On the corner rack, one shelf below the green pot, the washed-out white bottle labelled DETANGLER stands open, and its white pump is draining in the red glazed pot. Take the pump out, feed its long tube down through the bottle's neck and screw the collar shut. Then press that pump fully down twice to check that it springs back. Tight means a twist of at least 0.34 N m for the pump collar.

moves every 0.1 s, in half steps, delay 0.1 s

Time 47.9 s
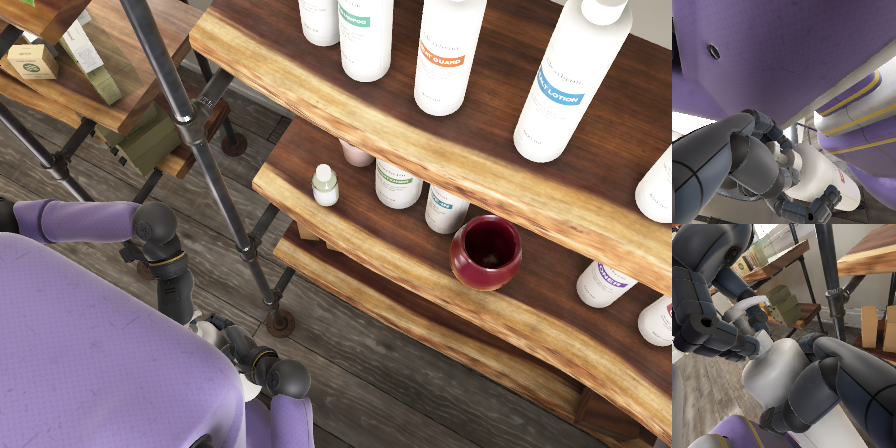C569 R431816310414547480493527596058t516504606i526578606m507578606e479786222 L427798316526593474498527596021t517476605i526440606m507440606e348775355

R502498500491472505500 L498498498516556484500
R502496500491472507500t503534495 L498498498516556484500
R500496500493472507500 L500498498516554486500
R500498500493472507500 L500498498516554486500t504466484i500525488m500514495
R502498500493472507500 L498500498516556484500
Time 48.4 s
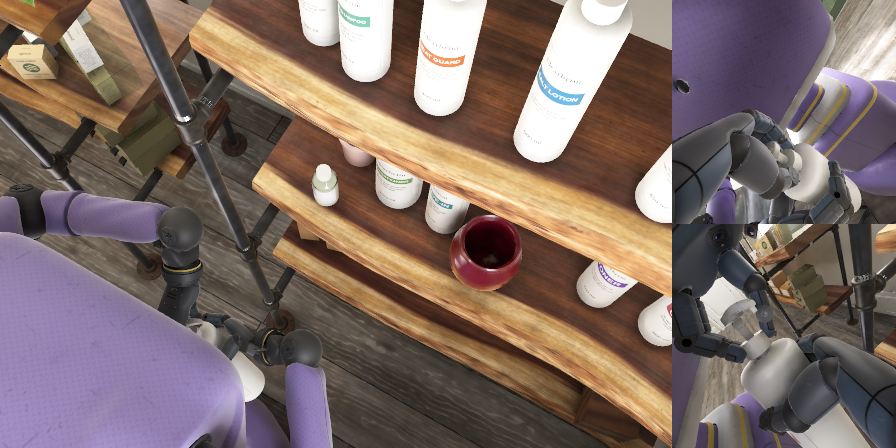C569 R431816310419539455467533588058t517504606i526578606m507578606e485787235 L427798316527593474549510587021t517476605i526440606m507440606e361771359

R502498500493472507500 L498498498516556484500e543462525
R500496500493474507500 L498498498516554486500e546442538
R502498502493472507500 L498498498516554486500e545446530
R502498500493472507500 L498498498516554486500e544450523
R502498500491472507500 L498498498514554484500
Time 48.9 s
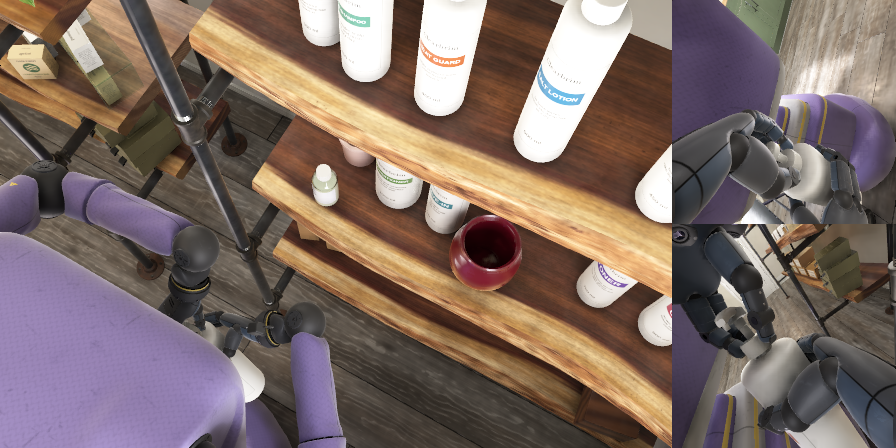C569 R432816309433529431441535572058t518504606i526578606m507578606e487787251 L428798316526593475587488547021t517476605i526440606m507440606e376757366

R500498500491472507500 L498498498514554486500
R500498502493474507500 L496498498516554486500e535460506
R500498500493474509500t499534494 L496498498516556484500e537448513
R500498500493472509500e503484557 L498498498514554484500
R502500500493476507500e512480554 L498498496514548488500
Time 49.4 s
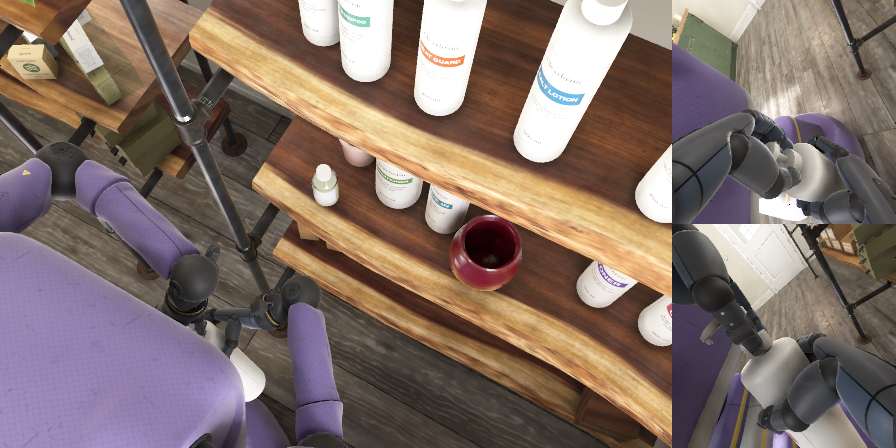C569 R432815309449520416424535554058t518505606i526579606m507579606e485786262 L428798316526593474596473502021t517476605i526440606m507440606e383749368

R502498500495480505500e510480548 L498498496511540489500
R500498498498486504500 L496498498507530491500
R500498498498492504500e503490523 L496498498505518495500t502473489i500519492m500510496
L496498498502508498500t500490498i500507498m500503499
Lt500501500i500499500m500499500
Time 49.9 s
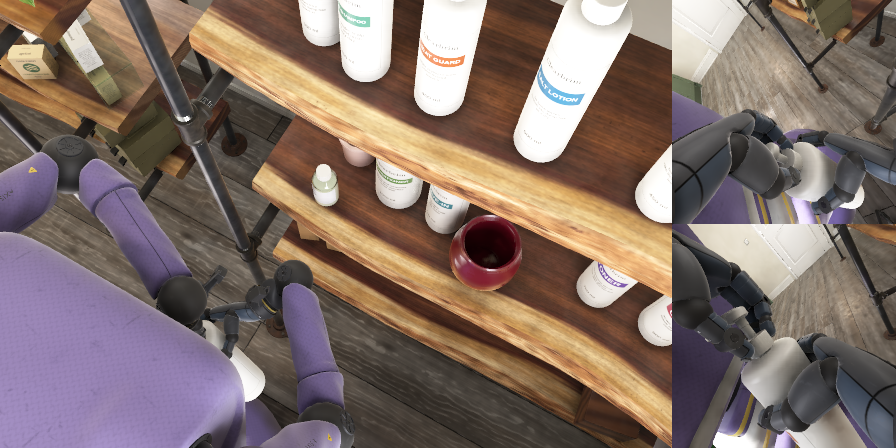C569 R432815309463513408414534539058t518505606i526579607m507579607e487782273 L428798316526593474588466467021t518477605i526440606m507440606e388744368

R500500498500500500500 Lt500502500i500496500m500496500
Lt500503499i500494500m500494500
Lt499513499i500487500m500487500
Lt499514499i500492500m500492500
Lt499511500i500496501m500496501
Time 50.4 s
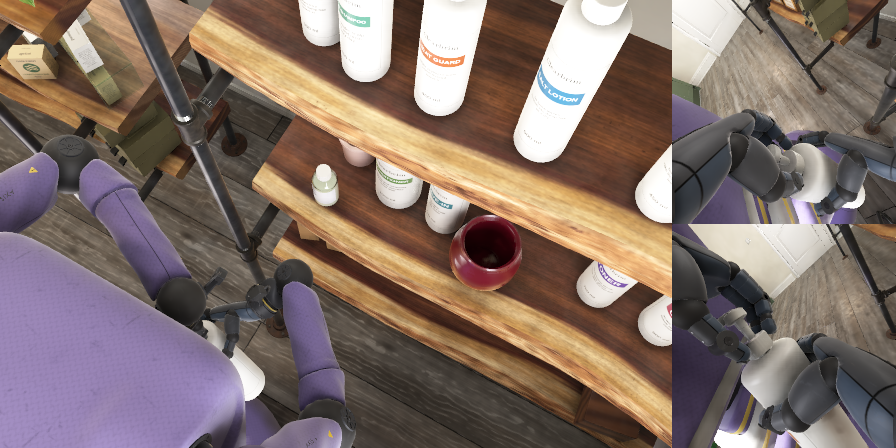C569 R433815309464513408414534539058t517505606i526579607m507579607e487782273 L427798316526593474588467467035t518484605i526434606m507434606e388744368

Lt500502501i500500501m500500501
hold
L500496498t500497500
L498488502
L493476505
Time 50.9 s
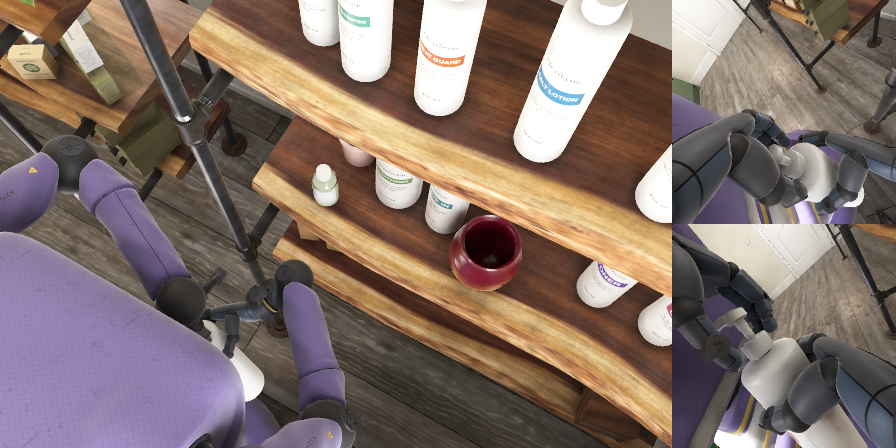C569 R433815309463513408414534539058t517505606i526579607m507579607e487782273 L427798316526593474588466467046t517491606i526429607m507429607e388744368

R498496498502500500500 L489460511500498500500e497458522
R498496498502502500500e512498501 L484448512498494502500e495446528
R500498498502508498500 L484448512496484503500e485462524
R500498500505516495500 L487456510493472507500
R498496498507522493500 L491468509488458513500
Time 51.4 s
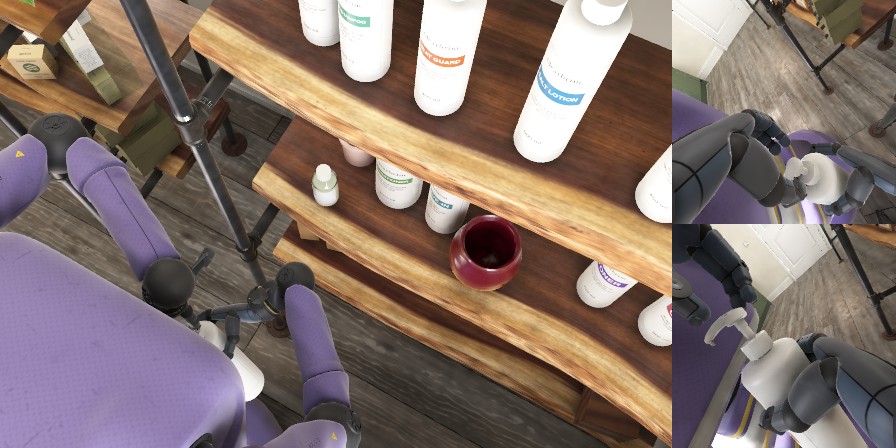C569 R433815309460515410416534543058t517505606i526579607m507579607e489782272 L424787319527593474591467476046t517491605i526429607m507429607e386736373

R498496498507526493500 L495478505486448516500
R498496498507530493500 L496490502484440518500
R498496498509534491500 L498496500482436518500
R498498496509536491500 L498498500482432518500
R498496496509534491500 L498498500482432518500e455520509
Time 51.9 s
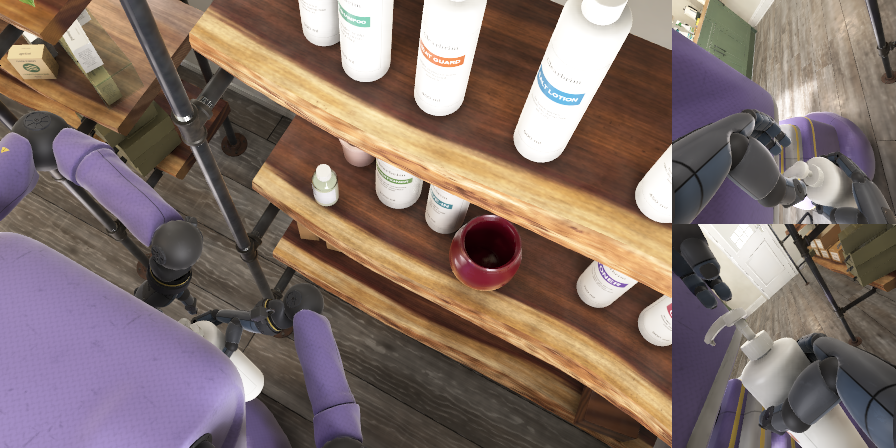C569 R432815309439525425434536566058t517505606i526579607m507579607e495783259 L423783320526593474594482530046t517491605i526429607m507429607e378739375

R498496498509534491500 L498498500482434518500e451528504
R498496498511534491500 L498498500480434518500
R498498498511534491500 L498500500479434520500
R498498498509534491500 L498500500481434520500
R498496498509536491500 L498498500482432518500
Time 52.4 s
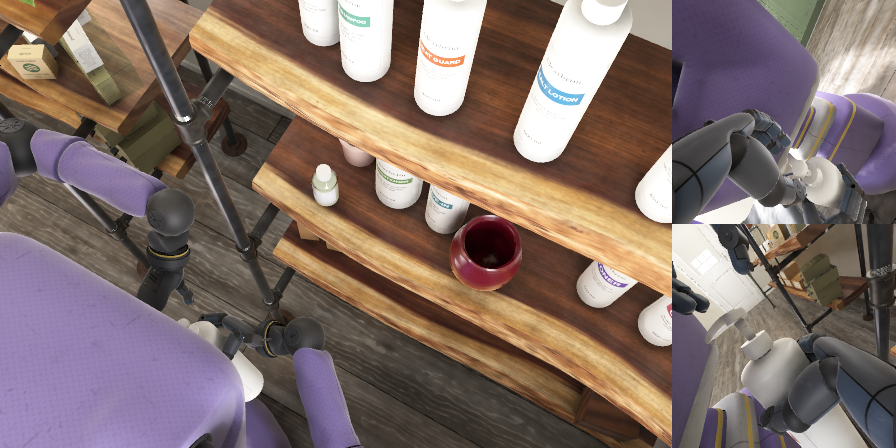C569 R432816310421537450461533586058t517505606i526579607m507579607e497783243 L423783320526593474559506581046t517491605i526429607m507429607e365746376

R496496498509534491500 L498498498482432518500
R498496498509534491500 L498498500482434518500e438512499
R498498498509534491500 L498498500482434518500
R498498498509534491500 L498498498482434518500
R498496498509534491500 L498498498481434520500
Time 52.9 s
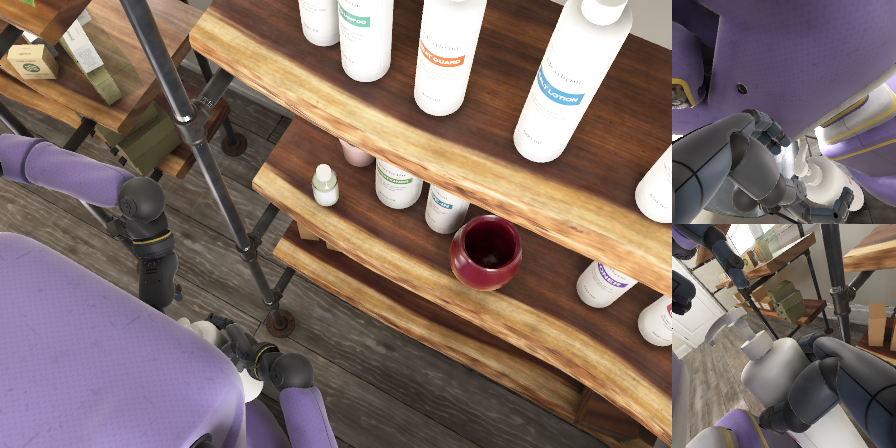C569 R431816310414548484496526596058t517505606i526579607m507579607e494782224 L423783320526593475492528596046t517491605i526429607m507429607e345751375

R498496498509534491500 L498498500482434518500e442498493
R498496500509532491500 L498498500484438516500
R498498500507524493500 L498498498486454512500
R500498498504514497500 L498498498491472509500
R500498498502506498500 L500498498496486503500
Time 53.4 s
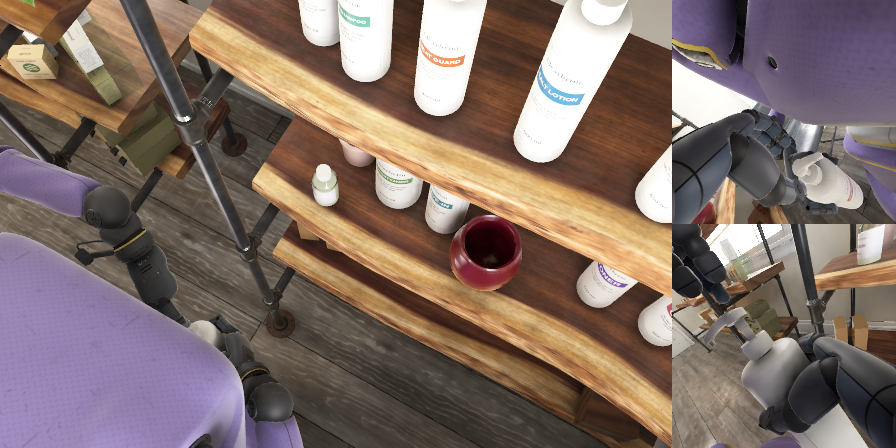C569 R431816311416554507520520596058t517505606i526579607m507579607e485781214 L423783320526593474448536577046t517491605i526429607m507429607e334751373

hold
hold
hold
Le501510494
Le496530481
Le496544469
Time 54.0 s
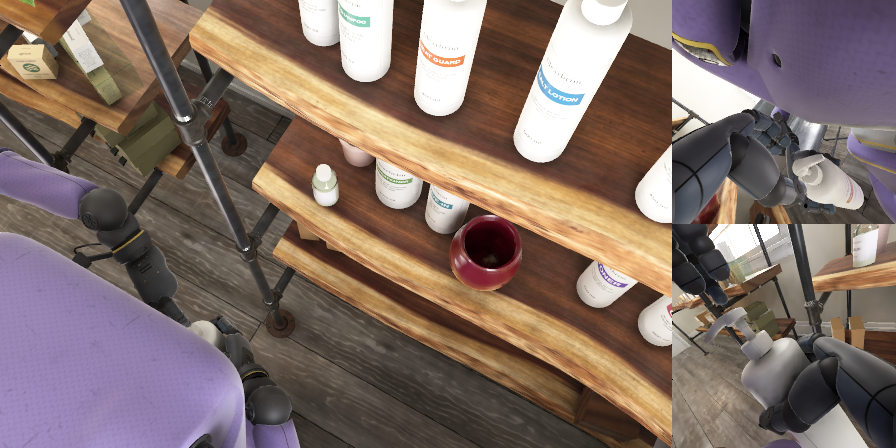C569 R431816310416554508522519596058t517505606i526579607m507579607e483781213 L423783320526593474444536575046t517491605i526429607m507429607e332752372

Le496550463
L500498500e499550460
Le501550458
Le503548456
Le506548452
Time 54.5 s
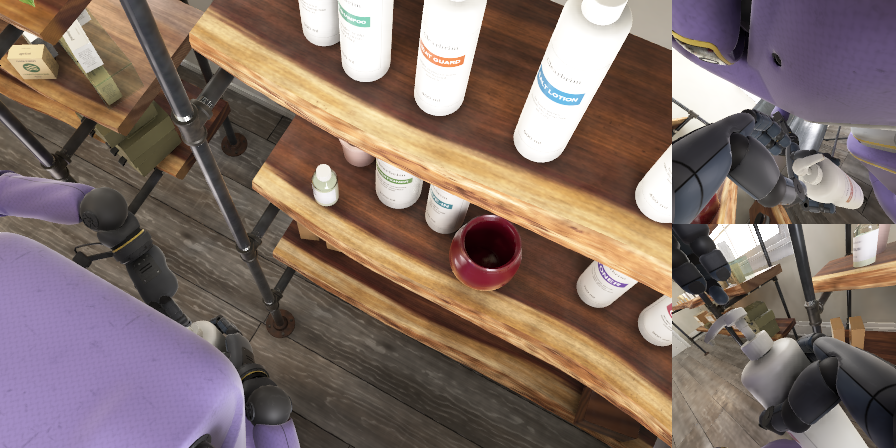C569 R431816310416554508522519596058t517505606i526579607m507579607e483781213 L423783320526593474445536575046t517491605i526429607m507429607e331764363

L498498498500498502500e510548451
Le512546449
Le517544446
Le519540444
L500498500e514526463
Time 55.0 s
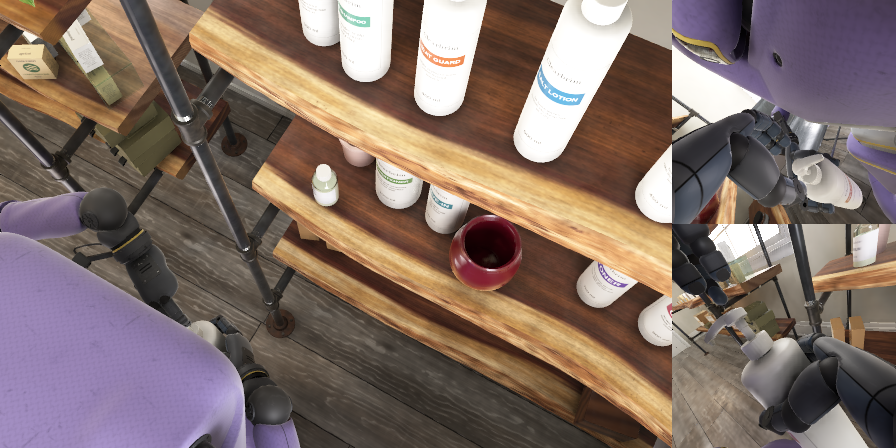C569 R431816311417554508522519596058t517505606i526579607m507579607e483781213 L423783320526593474444536575046t517491605i526429607m507429607e334777349

Le508510487
hold
hold
L500500496
L501504494500500498500
L505514491
